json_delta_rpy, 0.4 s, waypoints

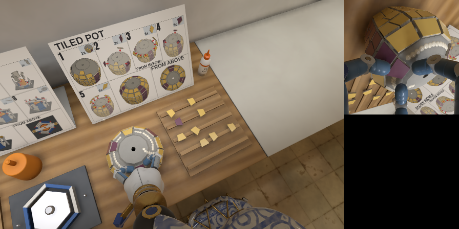R 465 253 131, 55 -4 -83, 83 -1 55, 33, tips 0 -25 132, 21 11 133, -21 12 133. Base. Camera 357 241 713, 34 -22 -91, -44 -90 5

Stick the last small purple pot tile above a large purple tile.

{"arm": {"position": {"x": 11.7, "y": -33.3, "z": 39.8}, "rotation": {"roll": -1.8, "pitch": 4.9, "yaw": 3.1}, "grip": 0.28, "thumb": {"thumb_x": 0.0, "thumb_y": -2.7, "thumb_z": 0.0}, "index": {"index_x": 3.1, "index_y": 1.9, "index_z": 0.0}, "middle": {"middle_x": -3.1, "middle_y": 1.9, "middle_z": 0.0}}, "base": {"forward": 0.0, "left": -0.2, "turn_left": 0.0}}
